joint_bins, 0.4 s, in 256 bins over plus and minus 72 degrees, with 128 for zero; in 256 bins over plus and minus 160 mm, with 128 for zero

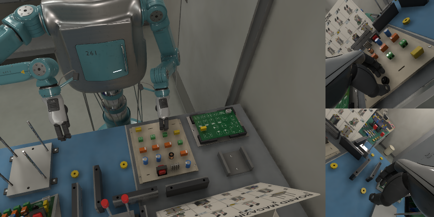R joints 82 47 -77 130 49 -91 78, 445 -157 198, 0 0 -100, 100 0 0, 34, tips 15 23 124, 21 71 125, 4 71 125. L joints -6 19 -16 135 0 -84 25, 363 204 22, 0 0 -100, -100 -1 0, 30, tips 15 -24 124, 24 -69 126, 7 -69 126. Torso joints 362. Base. Camera 1000 47 892, -63 16 -76, 23 97 1

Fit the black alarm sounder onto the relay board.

128 128 128 128 128 128 128 89 128 128 128 128 128 128 128 128 128 127 128 128 127 127 130 128 81 128 128 128 128 128 128 128 128 128 128 128 128 128
